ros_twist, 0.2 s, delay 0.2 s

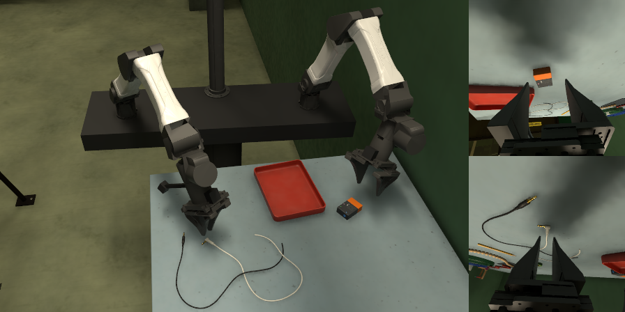R 546 -65 40, 42 32 -85, -70 70 -9, 21. L 458 382 67, 31 -37 -88, 85 53 7, 62. Camera 1284 -59 944, -74 7 -67, 9 100 0

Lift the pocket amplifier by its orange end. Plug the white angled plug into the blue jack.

right_twist: {linear: {x: 0.020, y: 0.024, z: -0.048}, angular: {x: 0.06, y: 0.00, z: 0.06}}
right_gripper: {position: 0.021}
left_twist: {linear: {x: 0.010, y: -0.061, z: -0.070}, angular: {x: -0.13, y: 0.10, z: 0.06}}
left_gripper: {position: 0.062}
